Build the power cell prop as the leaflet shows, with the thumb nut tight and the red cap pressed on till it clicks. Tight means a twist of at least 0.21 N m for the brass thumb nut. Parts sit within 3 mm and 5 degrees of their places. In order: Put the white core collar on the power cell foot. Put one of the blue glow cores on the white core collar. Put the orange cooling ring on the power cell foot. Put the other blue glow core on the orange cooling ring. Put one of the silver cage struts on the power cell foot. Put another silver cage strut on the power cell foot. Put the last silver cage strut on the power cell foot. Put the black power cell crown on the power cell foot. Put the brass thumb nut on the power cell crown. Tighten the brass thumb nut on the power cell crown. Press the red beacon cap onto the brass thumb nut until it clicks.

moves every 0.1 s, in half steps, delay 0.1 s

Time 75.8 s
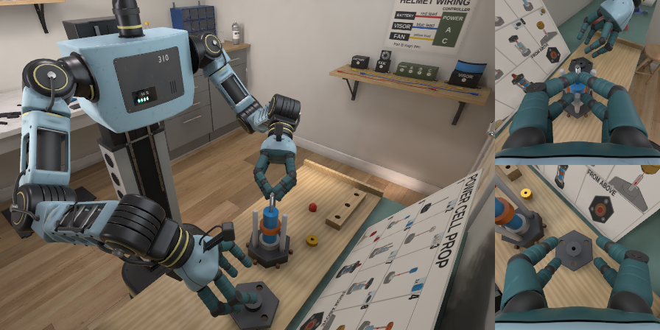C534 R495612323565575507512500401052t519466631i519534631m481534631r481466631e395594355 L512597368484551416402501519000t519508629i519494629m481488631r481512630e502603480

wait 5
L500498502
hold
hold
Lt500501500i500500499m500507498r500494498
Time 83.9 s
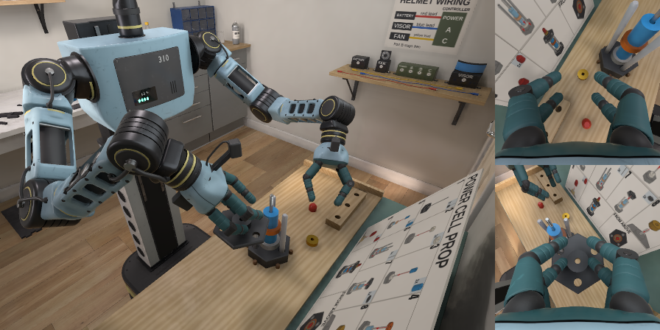C534 R497585343563575518528499404025t519479631i519520631m481524631r481476632e403589352 L545610378481572433404499526045t519531631i519470631m481469631r481531631e514590477

R497480564m500489497r500511497
R501494540
Rm500488497
Rr500512497
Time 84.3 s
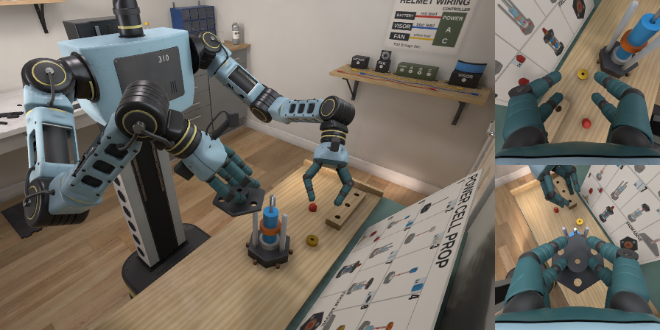C534 R496580355563575520531499405025t519479631i519520631m481523631r481477631e405589353 L545610378481572433404499526045t519531631i519470631m481469631r481531631e514590477

R498498502r500512496 L498498502
Rm500487496r500513496
hold
Rm500486496r500513496
R508500505r500514496
R521500510
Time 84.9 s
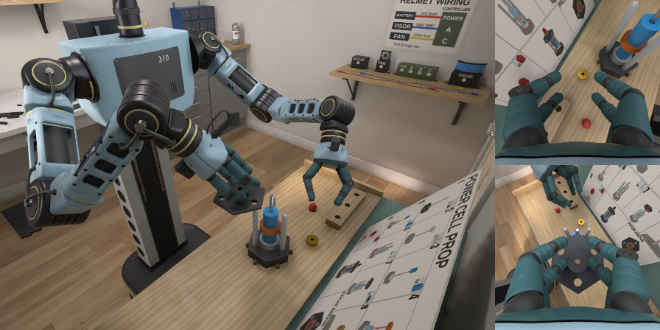C534 R496580355562575521532500405025t519479631i519520631m481523631r481477631e405589353 L545610378481572433404499526045t519531631i519470631m481469631r481531631e514590477

R541502516m500485496
R554502521r500515496
R562502523m500484495r500515495
R562502525r500516495
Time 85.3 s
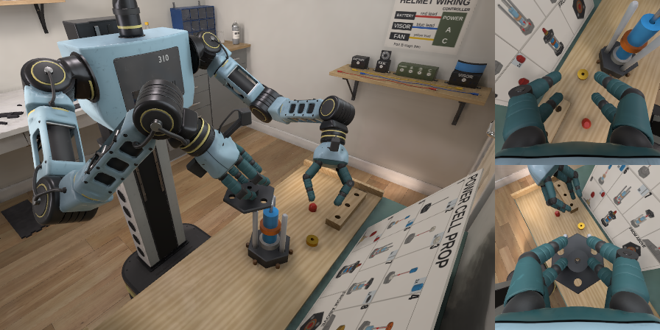C534 R502581357562575521532500405025t519479631i519520631m481523631r481477631e410588354 L545610378481572433404499526045t519531631i519470631m481469631r481531631e514590477

R552506523m500484495
R533512515m500483495
R515520507r500517495 L498498502
R504526502
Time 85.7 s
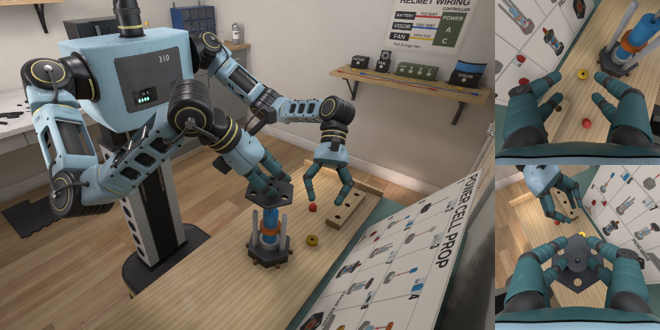C534 R512582361562576521532500405025t519479631i519520631m481523631r481477631e417586356 L545610378481572433404499526045t519531631i519470631m481469631r481531631e514590477

R498534500m500482495
R496540500m500482494r500518494
R498536502
Rr500519494
